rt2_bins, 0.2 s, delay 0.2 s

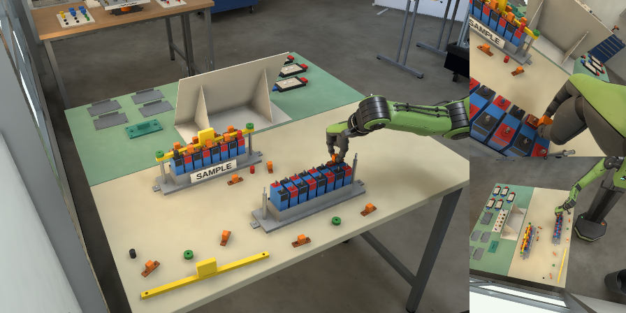R 470 -454 132, 0 1 -100, 20 -98 -1, 4, tips 16 33 124, 16 58 126, 6 46 62, -10 43 56. Base. Camera 978 423 879, -18 -78 -60, -97 26 -4

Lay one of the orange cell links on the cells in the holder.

0 128 128 128 128 128 128 229 128 126 128 128 131 128 128 128 128 128 128 128 128 128 128
